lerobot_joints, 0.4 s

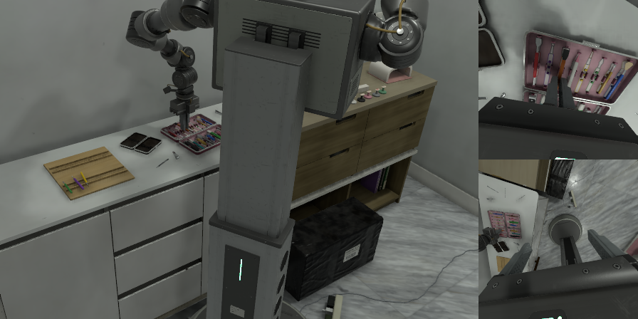R joints 140 -10 -132 102 -31 39 -156, 456 15 1273, 0 0 -100, 0 -100 0, 110. L joints 41 56 -79 74 -52 -15 -11, 402 502 806, 0 0 -100, 94 -35 0, 5. Torso joints 925. Base. Camera -1187 -377 1828, 78 31 -54, 41 -91 6
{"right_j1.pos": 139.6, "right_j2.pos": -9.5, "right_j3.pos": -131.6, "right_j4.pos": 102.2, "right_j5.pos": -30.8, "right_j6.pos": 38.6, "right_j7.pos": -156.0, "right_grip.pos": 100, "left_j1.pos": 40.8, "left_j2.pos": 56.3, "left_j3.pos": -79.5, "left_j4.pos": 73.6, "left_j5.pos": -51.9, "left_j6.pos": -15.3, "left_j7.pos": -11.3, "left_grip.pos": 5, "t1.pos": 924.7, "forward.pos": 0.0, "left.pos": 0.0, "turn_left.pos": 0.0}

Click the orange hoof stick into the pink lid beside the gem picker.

{"right_j1.pos": 139.7, "right_j2.pos": -9.5, "right_j3.pos": -131.6, "right_j4.pos": 102.2, "right_j5.pos": -30.8, "right_j6.pos": 38.6, "right_j7.pos": -156.0, "right_grip.pos": 100, "left_j1.pos": 40.1, "left_j2.pos": 54.8, "left_j3.pos": -79.8, "left_j4.pos": 70.8, "left_j5.pos": -50.4, "left_j6.pos": -14.7, "left_j7.pos": -12.6, "left_grip.pos": 0, "t1.pos": 924.7, "forward.pos": 0.1, "left.pos": 0.1, "turn_left.pos": 0.0}
